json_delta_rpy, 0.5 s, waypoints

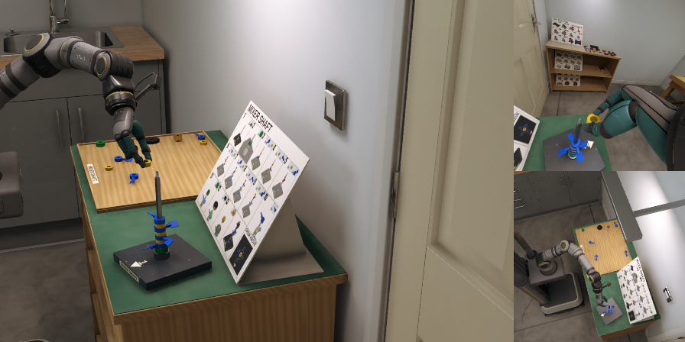R 427 -450 244, 41 -28 -87, -57 -82 0, 9, tips 13 23 105, 13 52 106, 5 37 57. Base. Camera 212 -1771 760, 30 87 -38, 94 -33 0

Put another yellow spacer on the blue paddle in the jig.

{"arm": {"position": {"x": 20.7, "y": -13.7, "z": -18.6}, "grip": 0.00, "thumb": {"thumb_x": 0.0, "thumb_y": 5.9, "thumb_z": -1.1}, "index": {"index_x": 0.8, "index_y": -5.7, "index_z": -1.4}, "middle": {"middle_x": 0.0, "middle_y": 0.0, "middle_z": 0.6}}, "base": {"forward": 0.1, "left": 0.1, "turn_left": 0.0}}
